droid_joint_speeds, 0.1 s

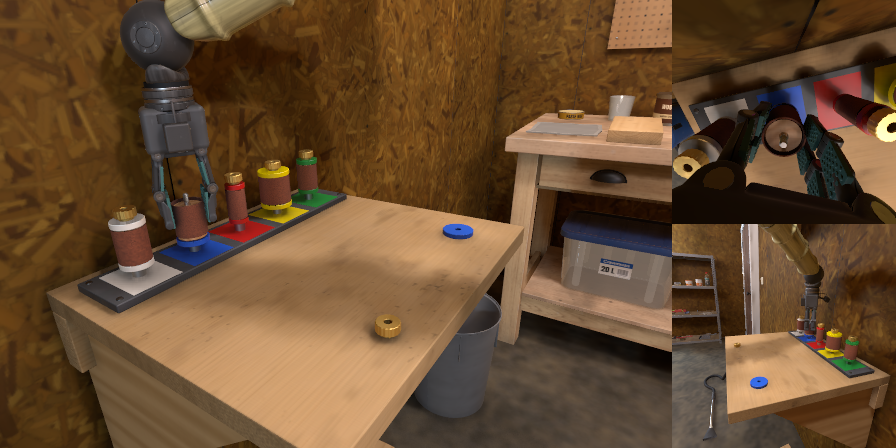R joints 119 22 26 61 -37 -66 66, 964 -337 958, 1 0 -100, -82 -58 -1, 45. Torso joints 602. Base. Camera 631 208 1165, 19 -91 -37, -98 -19 -4

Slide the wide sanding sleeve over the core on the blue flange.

[-0.01, -0.01, 0.00, -0.01, 0.00, 0.01, 0.00, 0.65, 0.000, 0.000, 0.000, 0.00]
